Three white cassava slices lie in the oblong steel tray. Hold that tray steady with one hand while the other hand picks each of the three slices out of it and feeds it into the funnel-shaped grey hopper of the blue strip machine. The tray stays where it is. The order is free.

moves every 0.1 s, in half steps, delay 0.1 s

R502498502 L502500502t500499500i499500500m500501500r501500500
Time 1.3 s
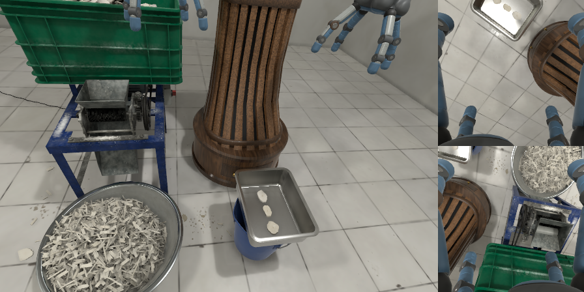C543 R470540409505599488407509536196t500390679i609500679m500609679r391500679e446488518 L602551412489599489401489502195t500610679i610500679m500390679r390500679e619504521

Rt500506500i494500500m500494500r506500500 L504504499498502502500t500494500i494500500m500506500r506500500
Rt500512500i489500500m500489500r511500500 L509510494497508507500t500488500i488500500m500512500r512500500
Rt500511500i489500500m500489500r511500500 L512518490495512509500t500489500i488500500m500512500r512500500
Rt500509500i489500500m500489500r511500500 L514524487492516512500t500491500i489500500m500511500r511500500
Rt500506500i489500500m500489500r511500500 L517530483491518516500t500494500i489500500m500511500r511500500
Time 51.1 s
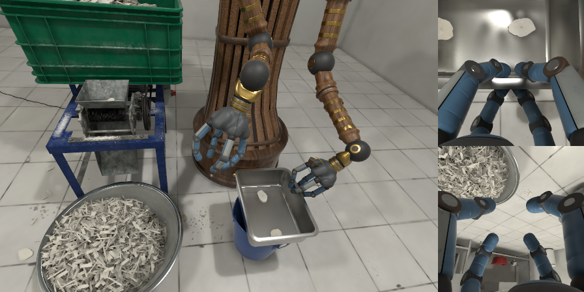C543 R514630372470589466520470407068t500456679i544500679m500544679r456500679e552577499 L603687394441580492434458561017t500521678i516502678m498485677r485497677e622587492

R577536509509464494500e522486510
R576534515510464496500e535480512
R574534520510464496500e539476512
R573534524510464496500e544472511
R573534526510466496500e532478511
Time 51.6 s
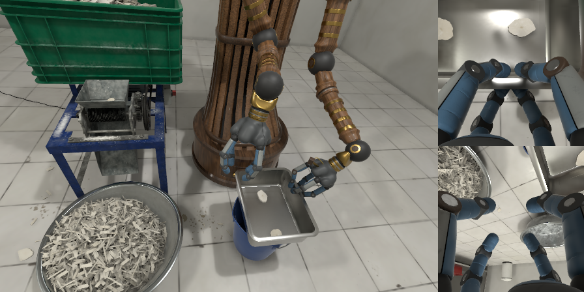C543 R536640375485593466550478417068t500456679i544500679m500544679r456500679e561571503 L603687394441580492434458561017t500521678i516502678m498485677r485497677e622587492

R572534528510466496500e532478509
R570534529510464496500e519486507
R567534525510464496500e509494503
R561534524510466496500e515490495
R552534521510466496500e507496491
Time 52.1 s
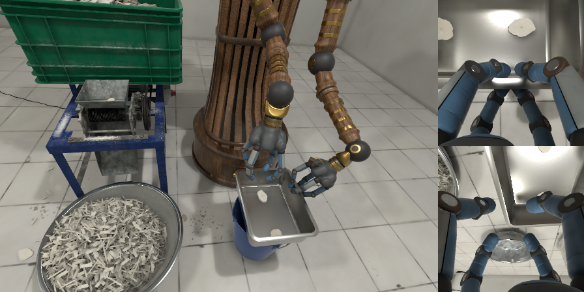C543 R557651383498596472576483437068t500456679i544500679m500544679r456500679e566567505 L603687394441580492434458561017t500521678i516502678m498485677r485497677e622587492

R545536516510466496500e488510488
R541548515508470497500e480516487
R542562517506478497500
R539578516504490497500
R533590515
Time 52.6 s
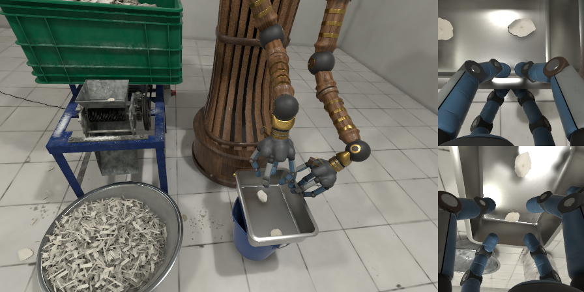C543 R570665387506598480589486458068t500456679i544500679m500544679r456500679e562570502 L603687394441580492433458561017t500521678i516502678m498485677r485497677e622587492

R520592511
R509588505e483512471
R500576502e482510469
R498562502e483510472
R496548501e486508476
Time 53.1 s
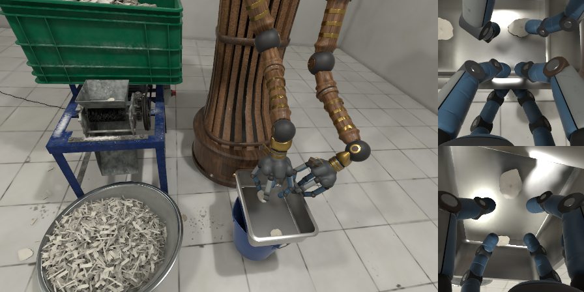C543 R575689389506598481589486458068t500456679i544500679m500544679r456500679e558573494 L603687394441580492433458561017t500521678i516502678m498485677r485497677e622587492

R498536500e488506480
R500518500e494502489
R498504500
hold
hold
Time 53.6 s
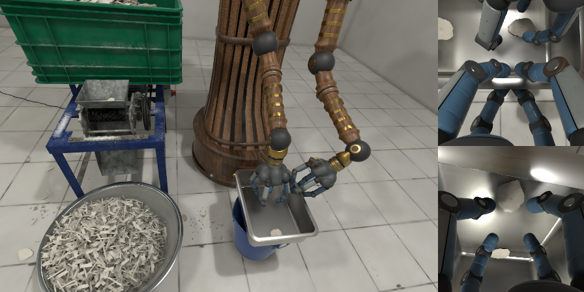C543 R574696389507598480589485457068t500456679i544500679m500544679r456500679e556574492 L603687394441580492434458561017t500521678i516502678m498485677r485497677e622587492

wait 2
R498498500 L498498500
L496498499
R498498500500498500500
hold
L498498500t500497498i494498497m502504498r505503498
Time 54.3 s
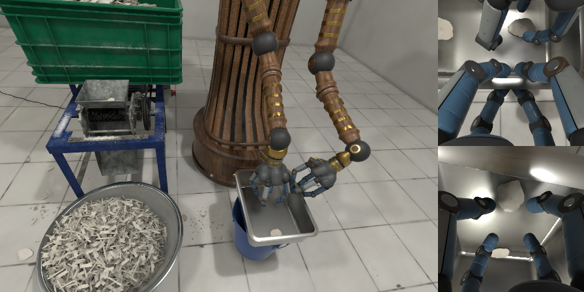C543 R574696389507598480590485458068t500456679i544500679m500544679r456500679e556574492 L603687394441580492434458561017t500521678i516502678m498485677r485497677e622587492

Lt500496498i493498496m502505497r505503497
R498504500 Li492498496m502506497r506503497
R500510500
R500514500
R500514502
R498512502
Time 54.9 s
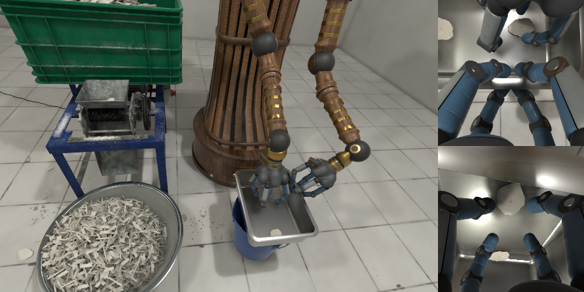C543 R574699389507598480590486458068t500456679i544500679m500544679r456500679e555575490 L603687394441580492433458561016t500521678i516502678m498485677r485497677e622587492

R500508502
R500504500
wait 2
Rt500502500i498500500m500497500r503500500
Rt500504500i496500500m500495500r505500500
Ri496500500
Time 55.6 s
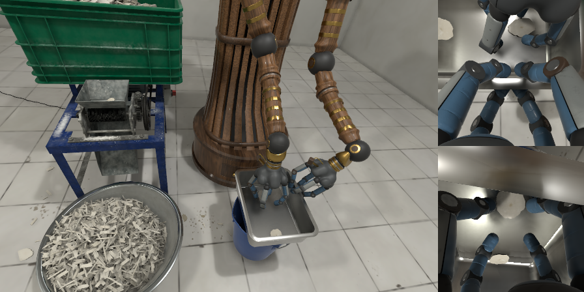C543 R574700389507598480590486458066t500457678i543500679m500543679r457500679e555575489 L603687394441580492433458562016t500521678i516502678m498485677r485498677e622587492

Rt500504500i496500500m500495500r505500500
Rt500504500i496500500m500495500r505500500
Rt500504500i496500500m500495500r505500500
Rt500504500i495500500m500495500r505500500
Rt500504500i495500500m500495500r505500500
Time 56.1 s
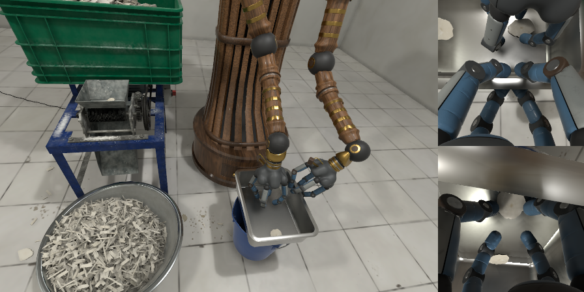C543 R574700389507598480590485458052t500463679i537500679m500535679r465500679e555575489 L603687394441580492433458561016t500521678i516502678m498485677r485498677e622587492

Rt500504500i500499500m500495500r505500500
Rt500505500m500495500r505500500 Lt500498499i495498498m502503499r503502499
Rt500505500m500495500r505500500
Rt500505500m500495500r505500500
Rt500505500m500495500r505500500 Li495498497
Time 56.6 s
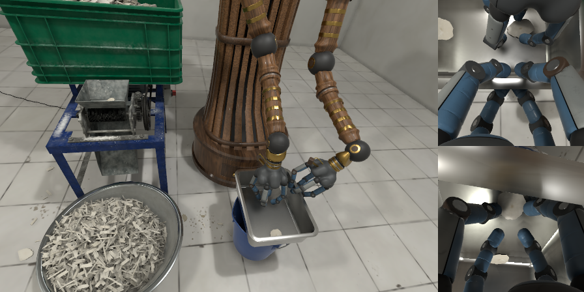C543 R574700389507598480590486458040t500469679i538501679m500528679r472500679e555575489 L603687394441580492433458561016t500521678i516502679m498485678r485497677e622587492

Rt500501500m500495500r506500500
Rm500495500r506500500
Rm500494500r506500500
Rm500494500r506500500
Rm500494499r506500499
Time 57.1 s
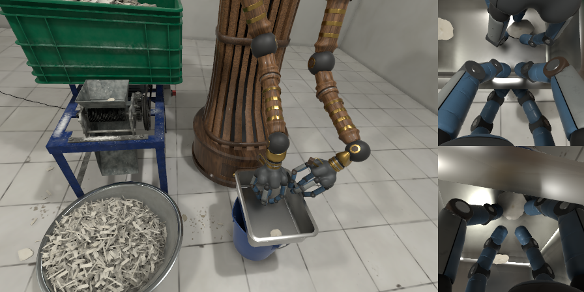C543 R574700389507598480590486458031t500470679i539501679m500521679r480500679e555575489 L603687394441580492434458561016t500521678i516502678m498485678r485497677e622587492

Rm500494499r506500499
Rm500494500r506500500
Rr505500500
Rm500495500r505500500
Rm500494499r506500499
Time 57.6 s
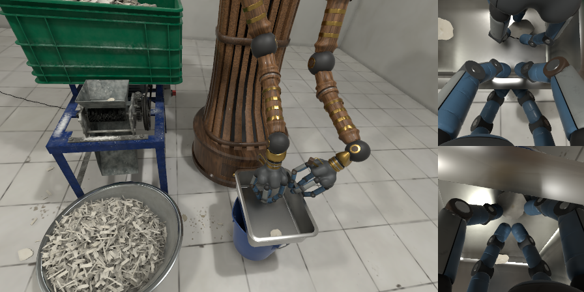C543 R574700389507598480590486458024t500470679i539501679m500513679r488500679e555575489 L603687394441580492433458561016t500521678i516502678m498485678r485497677e622587492

Rm500494499r506500499
Rt500503499i496499499m499497498r503501498
Rt500504498i493499497m499495496r505501496
hold
Ri494498498
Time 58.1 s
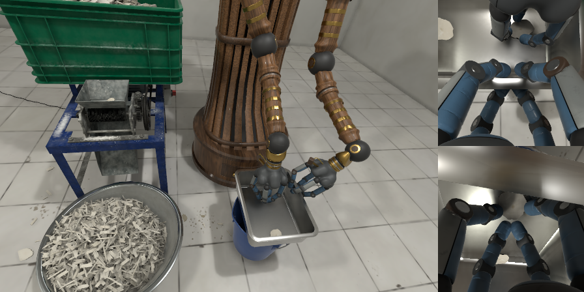C543 R574700389507598481590486458019t500471679i538502679m502510678r491498678e555575489 L603687394441580492434458561016t500521678i516502678m498485678r485497677e622587492

R498498500
R498496500
R500494502
R500492502
R500490500
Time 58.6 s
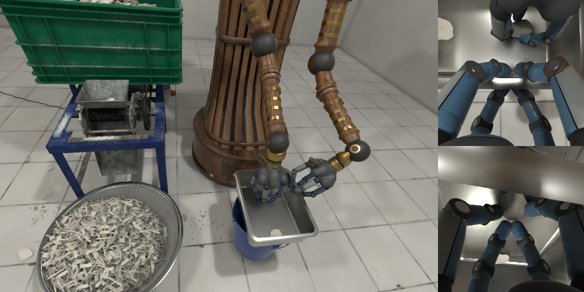C543 R574700389507598480590485458018t500471679i538503679m503509678r492497678e555575490 L603686394441580492434458561016t500521678i516502678m498485678r485497677e622587492

R498482500
R498472500
R498456500e515492518
R500442500
R500428502
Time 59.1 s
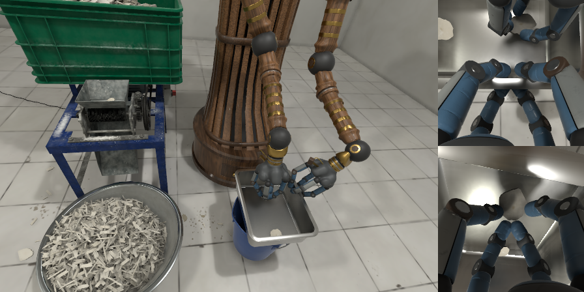C543 R574693389507598480590485458018t500471679i538503679m503509678r492497678e556574493 L603686394441580492434458561016t500521678i516502678m498485678r485497677e622587492

R498420502
R489422504e521488527
R481432505
R473450507
R473468507e514488510
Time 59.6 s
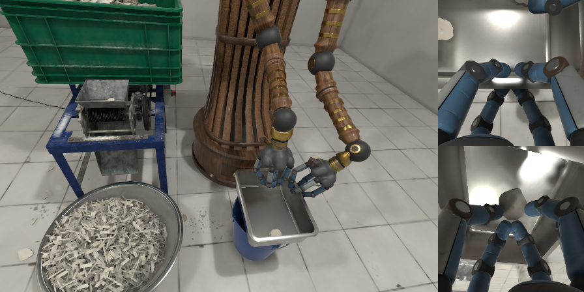C543 R571672390507598480590485458018t500471679i538503679m503509678r492497678e561571504 L603686394441580492434458561016t500521678i516502678m498485678r485497677e622587492

R483484505e518486501
R494494503
hold
hold
R479482496498510500500e516488497
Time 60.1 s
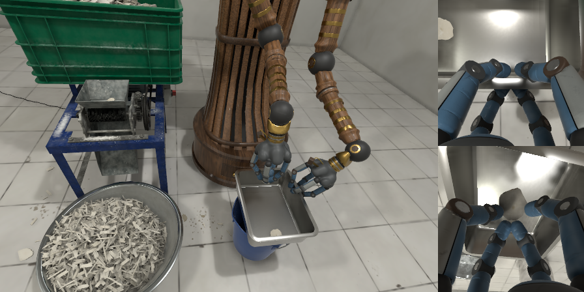C543 R568669391507598480590485458018t500471679i538503679m503509678r492497678e563570504 L603686394441580492434458561016t500521678i516502678m498485678r485497677e622587492

R456464489496520501500e542470495
R443454486494526501500e544468494
R432448483492530503500e530478495
R424440481492532503500e523482494
R419436479492534503500e524482488
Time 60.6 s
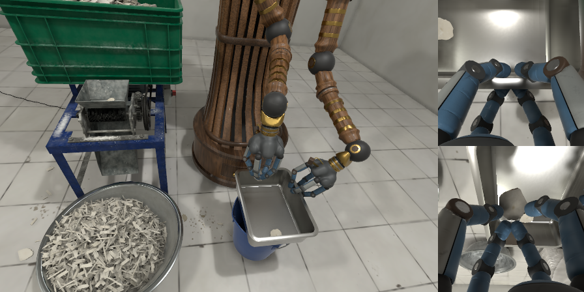C543 R554658387501597474579483441018t500471679i538503679m503509678r492497678e572563504 L603686394441580492434458561016t500521678i516502678m498485678r485497677e622587492

R417436478490536504500e523482482
R417436478490538504500
R417436478490538504500
R417436480490536504500
R416438482490536504500
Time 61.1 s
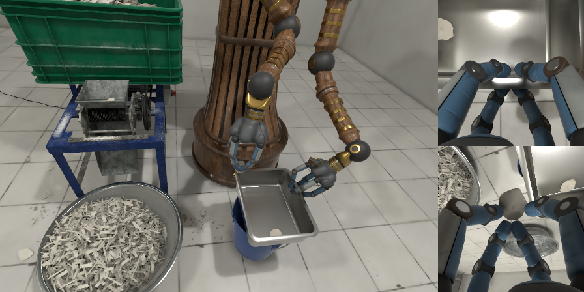C543 R530640380489594468554479418018t500471679i538503679m503509678r492497678e578558497 L603686394441580492434458561016t500521678i516502678m498485678r485497677e622587492

R416438486492536503500
R415440490492536503500e506492464
R416444496490536504500e501496469
R415448502490536504500e504492467
R414450507490538504500
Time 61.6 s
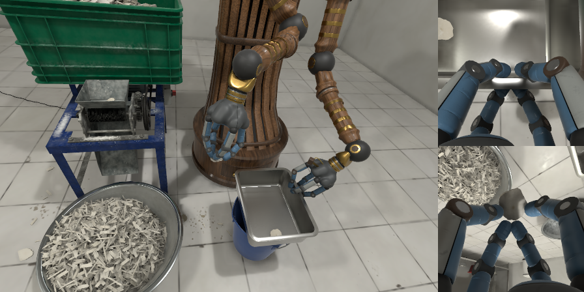C543 R507623377475591467524472407018t500471679i538503679m503509678r492497678e580555488 L603686394441580492434458561016t500521678i516502678m498485678r485497677e622587492

R415452513490538504500
R416454519492536503500
R421460524497536505500
R425464525499536506500
R426468529499538506500
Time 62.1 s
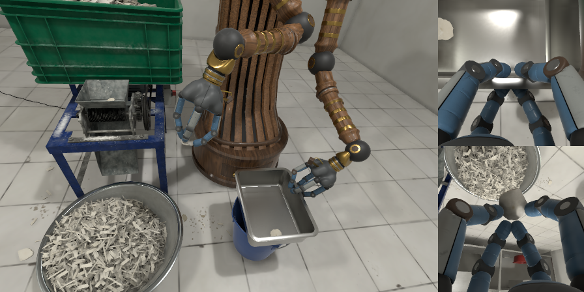C543 R485612381463588472494467406018t500471679i538503679m503509678r492497678e581552478 L603686394441580492434458561016t500521678i516502678m498485678r485497677e622587492

R425470533501538506500
R426472539501536504500
R424472544499538504500
R423474548499538506500
R424478552501536506500
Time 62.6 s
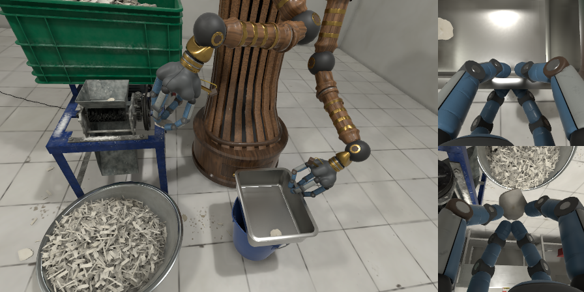C543 R462602393451586489459466416018t500471679i538503679m503509678r492497678e579548461 L603686394441580492434458561016t500521678i516502678m498485678r485497677e622587492

R423480558501538504500
R421482560501538504500
R421482560501536506500
R421482562501536506500
R421482562501538504500e454498433
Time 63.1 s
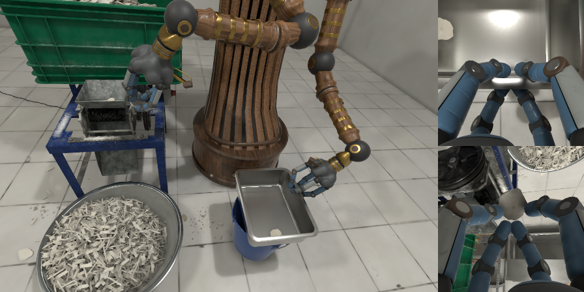C543 R442598408447584506436464432018t500471679i538503679m503509678r492497678e573548449 L603686394441580492433458561016t500521678i516502678m498485678r485497677e622587492

R421482562501538504500
R423482562501538506500
R423482562499536506500
R427482557499536504500
R432488554501536504500
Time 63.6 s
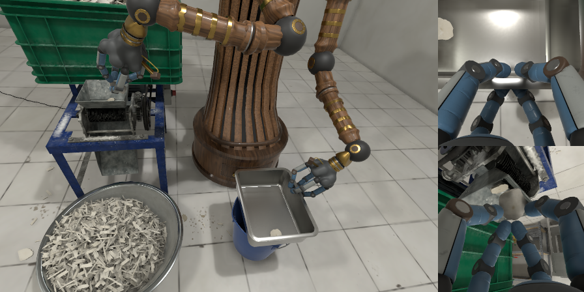C543 R418592427450582527416461463018t500471679i538503679m503509678r492497678e552549427 L603686394441580492433458561016t500521678i516502678m498485678r485497677e622587492

R441498545501534506500
R448510541501528506500
R452532541500516502500
R456554538
R467560530498500502500e474526515
